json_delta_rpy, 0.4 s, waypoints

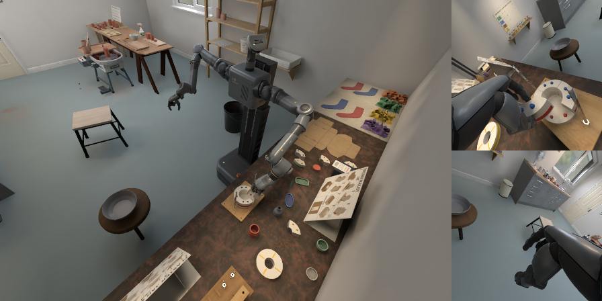R 469 -411 941, 0 1 -100, 69 -72 0, 31, tips 17 14 123, 26 78 125, 6 43 75, -13 40 67. L 524 569 907, 3 0 -100, -95 30 -3, 15, tips 16 -24 123, 25 -67 125, 6 -45 63, -14 -43 56. Base. Camera 1093 857 1859, -49 -49 -72, -74 67 4

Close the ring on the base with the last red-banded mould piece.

{"right": {"rotation": {"roll": -0.1, "pitch": 0.0, "yaw": -0.3}, "thumb": {"thumb_x": 0.1, "thumb_y": 0.0, "thumb_z": 0.0}, "index": {"index_x": 0.2, "index_y": 0.7, "index_z": 0.0}, "middle": {"middle_x": 0.0, "middle_y": 0.3, "middle_z": -0.8}, "ring": {"ring_x": -0.1, "ring_y": 0.0, "ring_z": -0.5}}, "left": {"position": {"x": -9.2, "y": -26.5, "z": -33.8}, "rotation": {"roll": -0.6, "pitch": 0.2, "yaw": -5.1}, "grip": 0.00, "thumb": {"thumb_x": 5.3, "thumb_y": -20.1, "thumb_z": -5.5}, "index": {"index_x": -2.0, "index_y": 19.5, "index_z": -7.0}, "middle": {"middle_x": 0.0, "middle_y": 0.5, "middle_z": 0.4}, "ring": {"ring_x": 0.2, "ring_y": 0.8, "ring_z": 0.7}}}
